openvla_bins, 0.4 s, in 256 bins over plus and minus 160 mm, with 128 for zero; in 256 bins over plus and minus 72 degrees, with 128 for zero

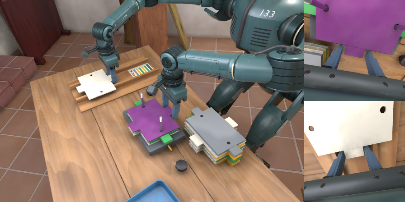R -171 -105 1061, 5 72 69, -48 -59 65, 47. L 64 30 866, 0 75 66, -48 -58 66, 54. Base. Camera 671, -7 -73 -68

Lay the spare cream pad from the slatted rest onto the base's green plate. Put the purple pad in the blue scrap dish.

128 128 128 128 128 128 87 128 128 128 128 128 128 100 128 128 128
